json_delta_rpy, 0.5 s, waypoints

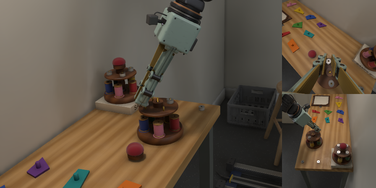R 797 -602 134, 29 -42 -86, -82 -57 0, 18. Camera 1490 -179 487, -78 -48 -39, -49 87 -9

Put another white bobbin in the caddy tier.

{"arm": {"position": {"x": -0.4, "y": 0.2, "z": -11.4}, "grip": 0.06}}
